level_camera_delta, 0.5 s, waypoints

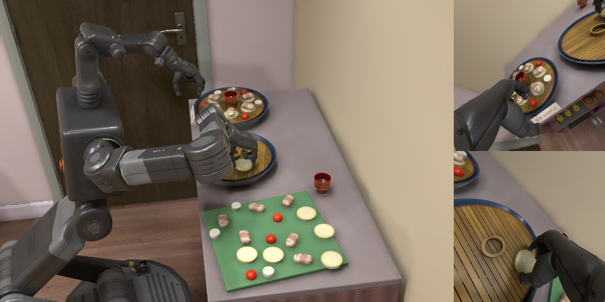R 4 998 1339, -1 100 -1, 94 1 34, 34, tips 15 12 125, 15 78 126, 6 44 73, -10 40 65, -21 39 58. L -189 945 1716, 0 100 0, -100 0 -5, 62, tips 15 -8 124, 24 -85 126, 6 -86 126, -10 -40 66, -22 -39 60. Base. Camera 1063, -3 58 81, 100 5 0

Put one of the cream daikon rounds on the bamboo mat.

R499515508501500500497t500502500i500498500m500500499l500500500 L500500499500500500501t500501500i500500500m500500500r500500500l500500500 B500500500
